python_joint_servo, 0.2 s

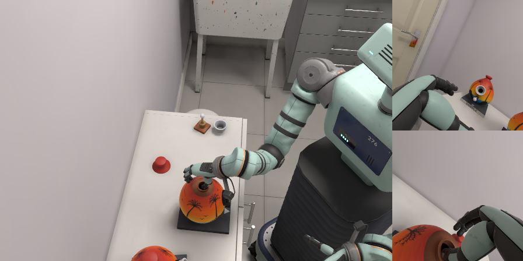R joints 43 -6 -6 106 14 -149 103, 525 -189 172, 11 -13 -99, 62 -77 17, 34, tips 13 16 104, 17 64 104, 4 61 105. L joints -19 11 -11 141 34 -38 70, 375 133 147, 50 -83 -26, -87 -48 -11, 81, tips 13 10 103, 18 -89 104, 3 -89 105. Torso joints 244. Base. Camera 827 334 1188, -31 -54 -78, -87 50 0
right.servo_j([0.754, -0.100, -0.110, 1.853, 0.243, -2.598, 1.803])
right.gripper.move(0.034)
right.move_thumb(0.013, 0.016, 0.104)
right.move_index(0.017, 0.064, 0.104)
right.move_middle(0.004, 0.061, 0.105)
left.servo_j([-0.334, 0.199, -0.199, 2.467, 0.594, -0.663, 1.217])
left.gripper.move(0.081)
left.move_thumb(0.013, 0.010, 0.103)
left.move_index(0.018, -0.089, 0.104)
left.move_middle(0.003, -0.089, 0.105)
torso.move(0.244)
base.move(0.000, 0.000, 0.000)

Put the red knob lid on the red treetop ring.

right.servo_j([0.798, -0.131, -0.068, 1.861, 0.293, -2.685, 1.822])
right.gripper.move(0.028)
right.move_thumb(0.013, 0.018, 0.105)
right.move_index(0.017, 0.060, 0.105)
right.move_middle(0.004, 0.059, 0.105)
left.servo_j([-0.334, 0.199, -0.199, 2.468, 0.594, -0.665, 1.218])
